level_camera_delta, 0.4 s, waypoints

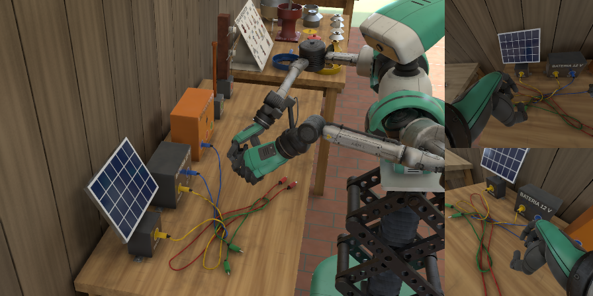R 76 890 1311, 4 92 -39, -99 -1 -11, 15, tips 17 26 106, 17 68 107, 6 43 75, -10 40 66, -21 39 60. L 81 729 1040, -8 91 42, 98 -1 21, 15, tips 17 -26 107, 17 -68 108, 7 -44 74, -10 -40 66, -22 -39 60. Base. Camera 1807, 0 53 85, 100 0 0

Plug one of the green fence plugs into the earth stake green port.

R490513477500497500501t500500500i500500500m500500500r500500500l500500500 L500500500500500500501t500500500i500500500m500500500r500500500l500500500
